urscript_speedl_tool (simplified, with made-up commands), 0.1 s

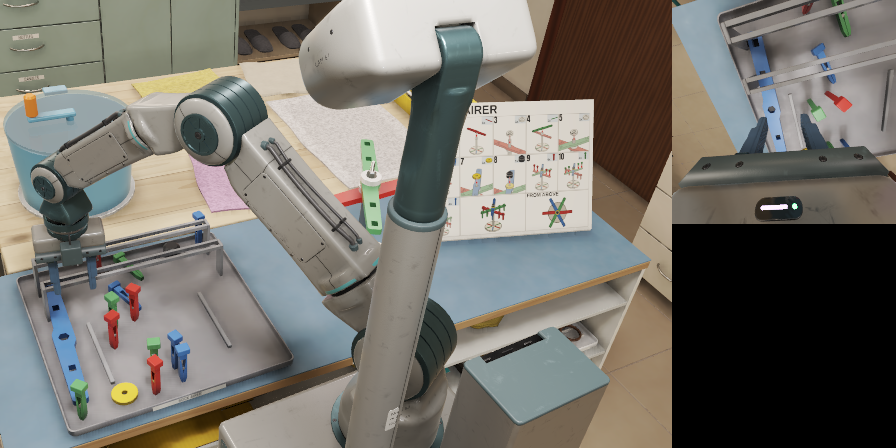R -351 960 1035, 0 100 0, 94 0 34, 47. Base. Camera 1901, 6 60 80, 99 -10 0

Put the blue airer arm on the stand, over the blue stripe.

speedl(in_tool([-0.037, -0.074, 0.141, 0.00, 0.00, -0.20]), a=5)
rq_move(147)
set_base([0.000, 0.000, 0.00])
